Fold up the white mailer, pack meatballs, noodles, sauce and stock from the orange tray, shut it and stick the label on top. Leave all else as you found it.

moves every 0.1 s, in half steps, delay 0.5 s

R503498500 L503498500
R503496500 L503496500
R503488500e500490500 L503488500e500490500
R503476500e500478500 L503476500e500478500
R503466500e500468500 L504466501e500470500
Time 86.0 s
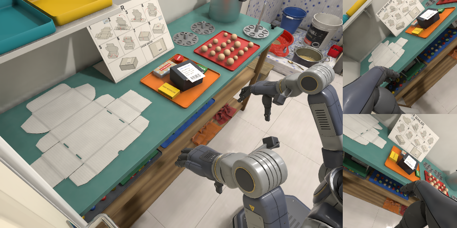C550 R579647381500600500436500577096t515488623i521606624m504606625r487607622l472604602e628648317 L526639315500600500564500423096t515512623i521394624m504394625r487393622l472396602e554640239

R503458500e500460500 L504456501e499462502
R503450500e499454502 L503448500e499454502
R503450500e499452502 L503448500e500452500
R503452500e500454500 L503452500e500456500
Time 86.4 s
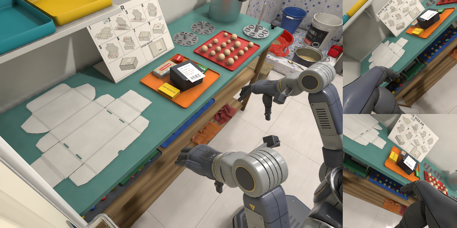C550 R578644381500600500436500577096t515488623i521606624m504606625r487607622l472604602e628645317 L526636315500600500564500423096t515512623i521394624m504394625r487393622l472396602e554637239

R503456500e500458500 L503456500e500460500
R503460500e500460500 L503458500e501462498
R503460500e500460500 L503458500e501462498
R503458500e500460500 L503458500e501460498
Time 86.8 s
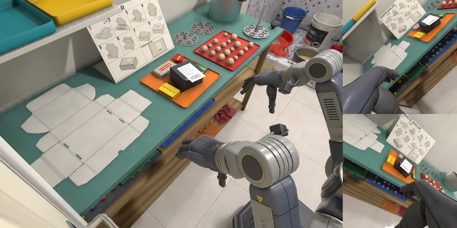C550 R578633381500600500436500577096t515488623i521606624m504606625r487607622l472604602e628635317 L526625315500600500563500423096t515512623i521394624m504394625r487393622l472396602e554627240

R504456501e500458500 L503458500e500460500
R504456501e500458500 L504456498e500460500
R503458500e500460500 L504456498e500462500
R503460500e500462500 L503460500e500462500
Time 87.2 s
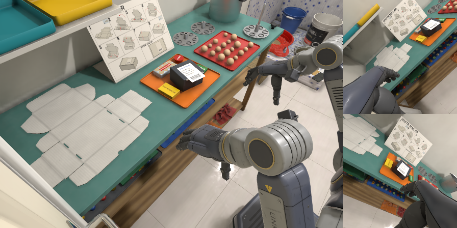C550 R578624381501600500436500577096t515488623i521606624m504606625r487607622l472604602e628625317 L526616315500600500563500423096t515512623i521394624m504394625r487393622l472396602e554617240

R503464500e501464498 L503464500e501466498
R503464500e501466498 L503464500e501466498
R504462498e500464500 L503462500e500464500
R504462498e500464500 L503460500e500464500
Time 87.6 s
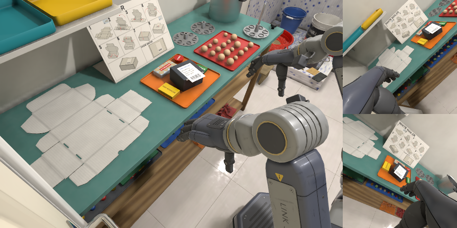C550 R578614381500600500436500577096t515488623i521606624m504606625r487607622l472604602e628616317 L526606315500600500564500423096t515512623i521394624m504394625r487393622l472396602e554608240

R503462500e500464500 L503462500e500466500
R503464500e500466500 L503464500e500468500
R503468500e502468501 L504468501e501470498
R504476501e504474498 L504474501e504476498
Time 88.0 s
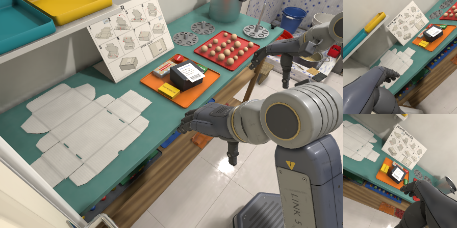C550 R578606381500600500436500577096t515488623i521606624m504606625r487607622l472604602e628608317 L526598315500600500564500423096t515512623i521394624m504394625r487393622l472396602e554600240

R504488501e504484498 L504486498e504488498
hold
L503498500
hold
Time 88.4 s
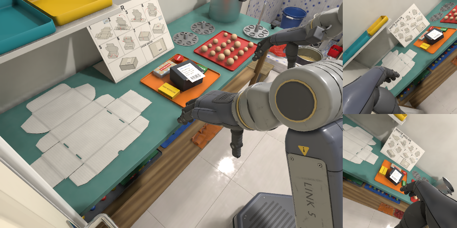C550 R578598381501600500436500577096t515488623i521606624m504606625r487607622l472604602e628600317 L526590315500600500563500423096t515512623i521394624m504394625r487393622l472396602e554592240

hold
hold
L504496501
L499494504503500503500
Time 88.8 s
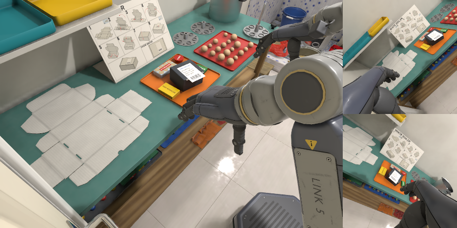C550 R578597381501600500436500577096t515488623i521606624m504606625r487607622l472604602e628598317 L526589315500600500564500423096t515512623i521394624m504394625r487393622l472396602e555591239

L490488512506502505500e490508512
L481482520508502509500e481512523
R503498500 L474476528511502512500e476516532
L467470537515504513500e473520540
L462466544519504515500e468526551
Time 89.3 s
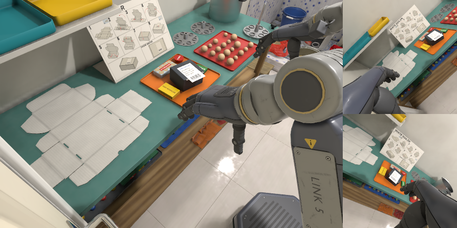C550 R579597381500600500436500577096t515488623i521606624m504606625r487607622l472604602e628598317 L525589315500600501564501423096t515512623i521394624m504394625r487393622l472396602e554591240

L457462550520502517500e465530562
L451460553523500516500e467532569
L447462558524500515500e469536578
L445468561523498513500e473542589
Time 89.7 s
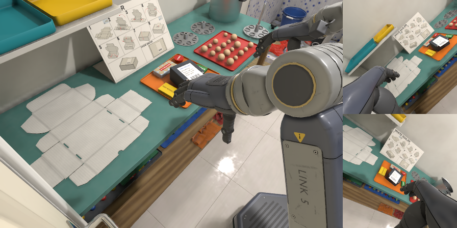C550 R578597381500600500436500577096t515488623i521606624m504606625r487607622l472604602e628598317 L519584322492599510561512422096t515512623i521394624m504394625r487393622l472396602e549594246

L444478562522496511500e481542593
L444490565522496508500e490544598
L444504568519494505500e499544602
L447522573513494503500e509544606
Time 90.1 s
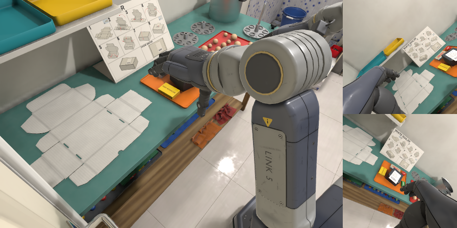C550 R578597381500600500436500577096t515488623i521606624m504606625r487607622l472604602e628598317 L506575334481595526558533425096t515512623i521394624m504394625r487393622l472396602e541601262

L453540576508494499500e519542603
L461560579503492497500e528542601
L471576580497494495500e538540596
L484590580492496494500e547538588
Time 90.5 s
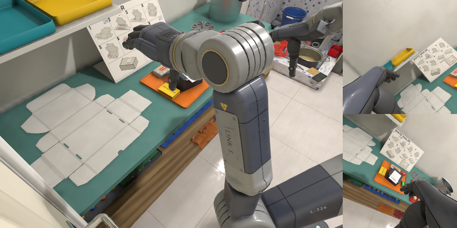C550 R578597381500600500436500577096t515488623i521606624m504606625r487607622l472604602e628598317 L492573349475588540558547433096t515512623i521394624m504394625r487393622l472396602e538610284

L496602580487496494500e552536579
L507608576481498495500e554534570
L518610569478502495500e556530561
L527608561477504497500e557528550
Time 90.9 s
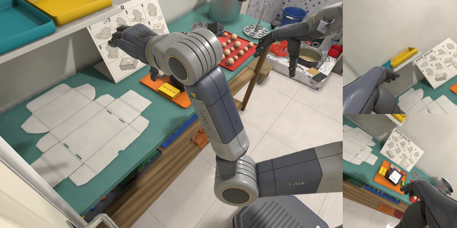C550 R578597381500600500436500577096t515488623i521606624m504606625r487607622l472604602e628598317 L482586367476588541562547437096t515512623i521394624m504394625r487393622l472396602e543619306

L535604552478504498500e555524540
L537594543477504499500e550522531
L538582536479506501500e544518526
L535570526482506500500e536514519
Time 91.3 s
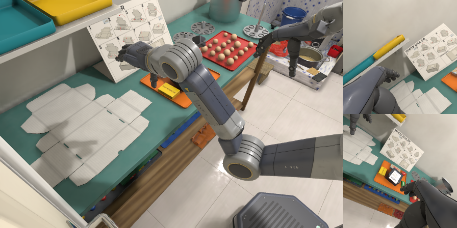C550 R578597381500600500436500577096t515488623i521606624m504606625r487607622l472604602e628598316 L483611384481594529565534432096t515512623i521394624m504394625r487393622l472396602e555626322

L530556520484506500500e530510514
L523540513490504500500e521506509
L516524508494502501500e513504506
hold
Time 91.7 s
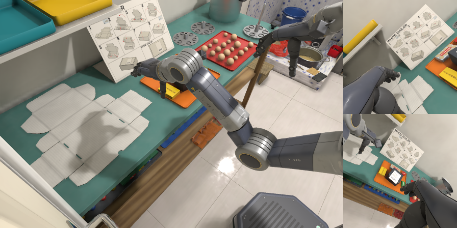C550 R579597381500600500436500577096t515488623i521606624m504606625r487607622l472604602e628598316 L490633393483598513562521425096t515512623i521394624m504394625r487393622l472396602e566631330

hold
hold
L503498500
B501501501
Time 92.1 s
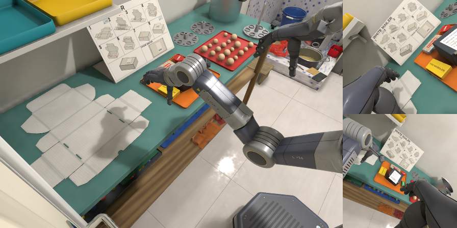C550 R578597381500600500436500577096t515488623i521606624m504606625r487607622l472604602e628598316 L495643397483598505560514421096t515512623i521394624m504394625r487393622l472396602e572633332

B505505505
B514513511
L498500499 B523523519
B530531526
B536537531
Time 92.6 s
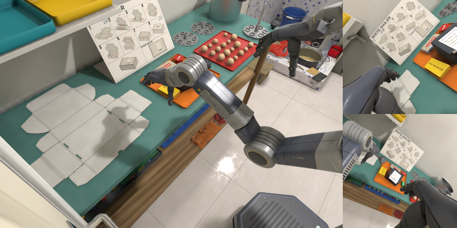C550 R578597381500600500436500577096t515488623i521606624m504606625r487607622l472604602e628598316 L495643396483598505560514421096t515512623i521394624m504394625r487393622l472396602e571633332

B540541534
B542544536
B543544537
B541543536
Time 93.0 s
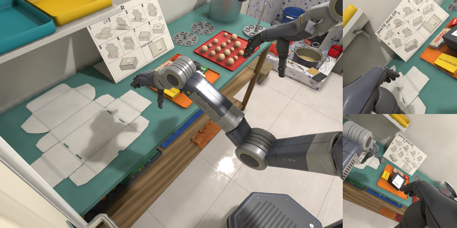C550 R563597378500600500432500574096t515488623i521606624m504606625r487607622l472604602e615598316 L478643389483598504564514425096t515512623i521394624m504394625r487393622l472396602e557633329

B538539533
B533533528
B526526522
B518519516
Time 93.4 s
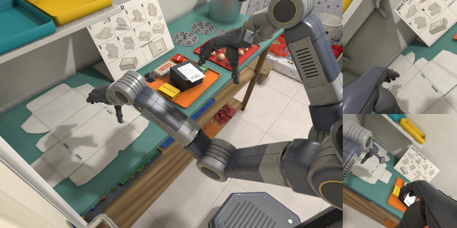C550 R528597368500600500424500566096t515488623i521606624m504606625r487607622l472604602e588598313 L443643369483598502572514432096t515512623i521394624m504394625r487393622l472396602e529633319

B510510508
hold
hold
hold
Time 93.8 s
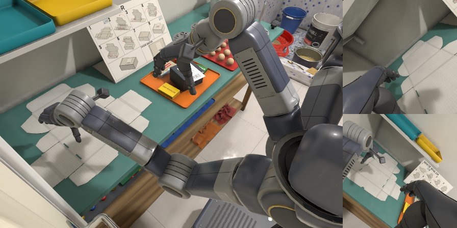C550 R501597357501600500419500558096t515488623i521606624m504606625r487607622l472604602e567598307 L416644351483599501578514439096t515512623i521394624m504394625r487393622l472396602e508634308

hold
hold
hold
hold
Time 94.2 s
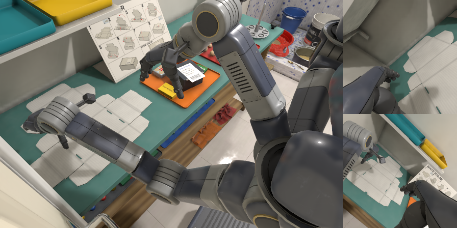C550 R498597356500600500418500557096t515488623i521606624m504606625r487607622l472604602e564598306 L414643348483598500579514440096t515512623i521394624m504394625r487393622l472396602e505634307

hold
hold
hold
hold
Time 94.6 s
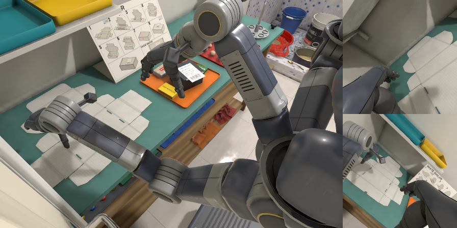C550 R498597355501600500418500557096t515488623i521606624m504606625r487607622l472604602e563598307 L413643348483599500579514440096t515512623i521394624m504394625r487393622l472396602e504633307

R496494502500500503500
R490486502501500508500e490502510
R483476504501498511500e484508516
R476466507502498517500e477504522
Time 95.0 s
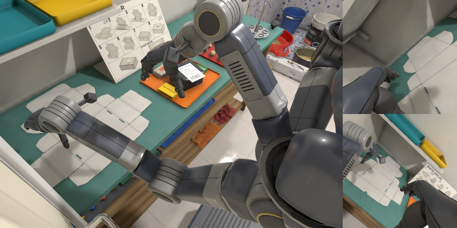C550 R498597356500600500418500557096t515488623i521606624m504606625r487607622l472604602e563598307 L413643348483598500579514440096t515512623i521394624m504394625r487393622l472396602e504633307

R468458507503496521500e474506525
R462450505504496524500e471510533
R458442504506494528500e467512540
R457436501506492531500e466512545
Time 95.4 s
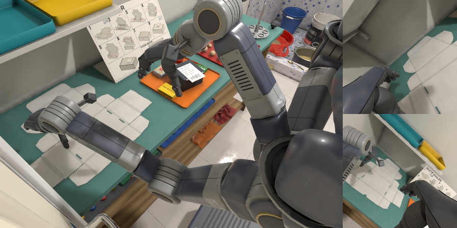C550 R495594356495600501418496557096t515488623i521606624m504606625r487607622l472604602e561599308 L413643348483598500579514440096t515512623i521394624m504394625r487393622l472396602e504633307

R456434497506488531500e463514555
R455434492509486530500e461516564
R455440486510484529500e464518569
R455448479511482525500e466516573
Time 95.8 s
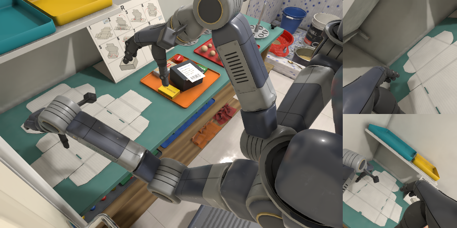C550 R485583357477597504418479553096t515488623i521606624m504606625r487607622l472604602e555600315 L413643348483598500579514440096t515512623i521394624m504394625r487393622l472396602e504633307

R458460473512480520500e468516583
R460480467510476516500e474520588
R461502465510474510500e480520590
R464524465510474503500e486518592
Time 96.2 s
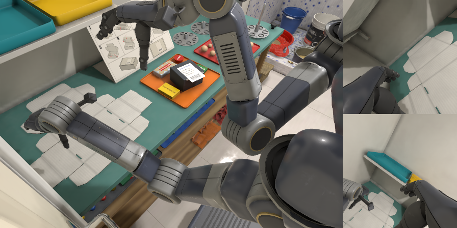C550 R473568355456589506420458543096t515488623i521606624m504606625r487607622l472604602e547604328 L413643348483598500579514440096t515512623i521394624m504394625r487393622l472396602e504633307

R463548470511474496500e492516597
R461568481512472489500e500514604
R462582499516470487500e508510607
R461590522520468485500e514504610
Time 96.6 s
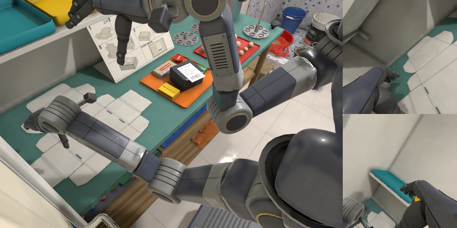C550 R463564348445583505420445525096t515488623i521606624m504606625r487607622l472604602e540607347 L413643348483598500579514440096t515512623i521394624m504394625r487393622l472396602e504634307

R464596543520468485500e522502609
R471600564519470487500e530500605
R479604579513476487500e537500600
R488606591506482487500e543498592
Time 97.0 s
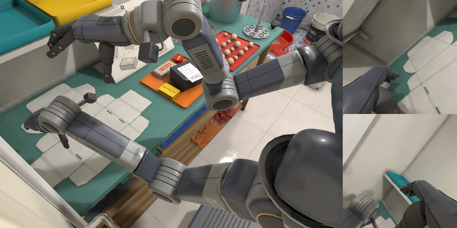C550 R454578343450586503414450501096t515488623i521606624m504606625r487607622l472604602e540610369 L413643348483598500579514440096t515512623i521394624m504394625r487393622l472396602e505633307

R496604603501486486500e548494586
R507598612497492487500e552494579
R517594615495500491500e555496571
R524586616492504494500e556496561
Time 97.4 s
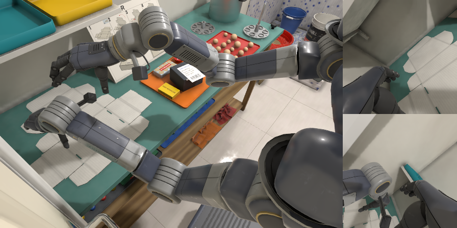C550 R447602356459591506411462476096t515488623i521606624m504606625r487607622l472604602e546610392 L413643348483598500579514440096t515512623i521394624m504394625r487393622l472396602e505634307

R528578614489508494500e553496552
R532572612491510495500e550496543
R536562605493512496500e546494538
R536552595494514498500e543496530
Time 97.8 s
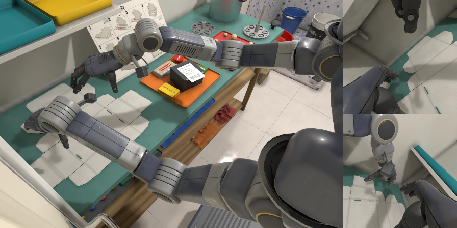C550 R447625380468595503409470471096t515488623i521606624m504606625r487607622l472604602e557609410 L413643348483598500579514440096t515512623i521394624m504394625r487393622l472396602e504634307

R534546585494514498500e533496522
R532538571496512499500e530498517
R528528557497510500500e523498513
R523520542497508500500e516500508
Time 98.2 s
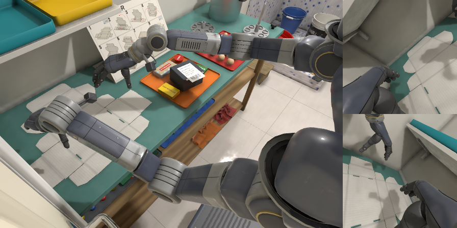C550 R453642405472596499406472480096t515488623i521606624m504606625r487607622l472604602e569608421 L413643348483598500579514440096t515512623i521394624m504394625r487393622l472396602e505634307

R514512527498506499500e510500503
R508504512e502498501
hold
hold
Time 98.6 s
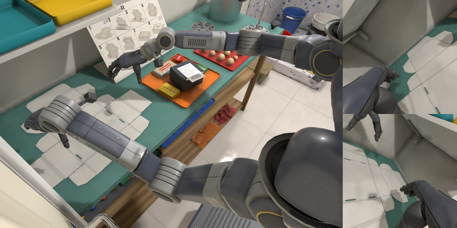C550 R460651422472596498404472490096t515488623i521606624m504606625r487607622l472604602e577608426 L413643348483598500579514440096t515512623i521394624m504394625r487393622l472396602e505633307

hold
hold
hold
R503498497
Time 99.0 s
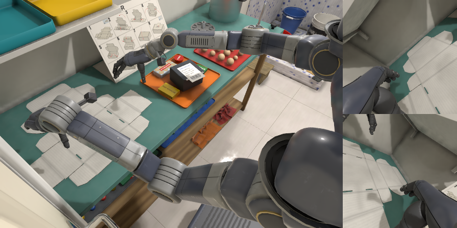C550 R462652426473596498404473493096t515488623i521606624m504606625r487607622l472604602e578607427 L413643348483598500579514440096t515512623i521394624m504394625r487393622l472396602e504634307

R504498495
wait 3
R501498498t505503501i500503499
Rt534524502i501513494m500508499r500503499
Rt556554489i503522488m500522495r499512496l498504497
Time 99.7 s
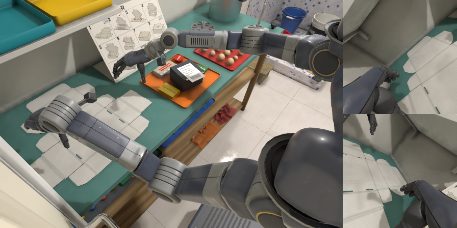C550 R462652425473596498404473492096t515488623i521606624m504606625r487607622l472604602e579607427 L413643348483598500579514440096t515512623i521394624m504394625r487393622l472396602e504634307

Rt551579468i505531477m500535486r497524488l494507495
Rt513586454i504524480m500531484r496527484l491513489
Rt485563462m501519487l491515486
Rt478534479m501510491r498510492l494511489
Rt487511494i501501499m500504496r499504496l497505494
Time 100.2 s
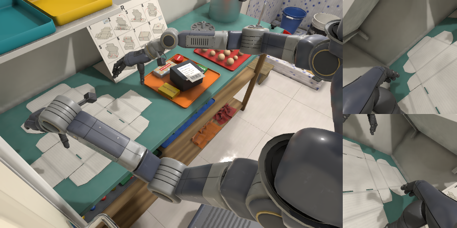C550 R462652425473596498404473492091t551512624i522618619m504617624r487612620l472605602e578607427 L413643348483598500579514440096t515512623i521394624m504394625r487393622l472396602e504634307

Rt497497506i502498502m500477515r500492506l499502498
Rt493489514i503487511m500420516r503446519l502479512
Rt486483516i503482513m501395476r506405493l510437507
Rt478481514i501477513m501425440r506415451l516422474
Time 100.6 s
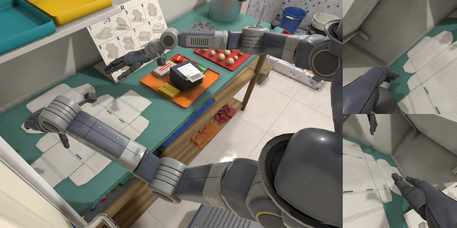C550 R462652425473596498404473492029t562600576i526639603m505649607r483639604l462617592e578607427 L413643348483598500579514440096t515512623i521394624m504394625r487393622l472396602e504634307

Rt482489505i500485507r503458439l512448451
Rt490492503i500494502m500498477l507485459
Rt497498499i500496500m500500494l502501483
Rt499498500i501503498r500500497
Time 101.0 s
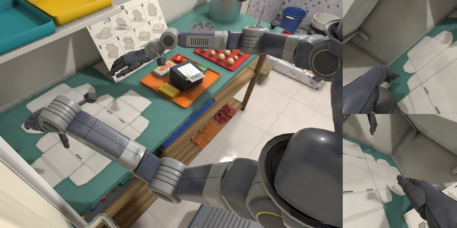C550 R462652425473596498404473492000t551591589i529625614m505567618r487580620l466589605e578607427 L413643348483598500579514440096t515512623i521394624m504394625r487393622l472396602e504634307

R499516502500502500500t500499499i501505497 L491512495496500499500
R493548505500504500500i501506497l500500499 L470536489490500497500
R488576508500506500500i500504497 L454558483485500496500
R485590511500510500500i500504497 L446570481481500495500
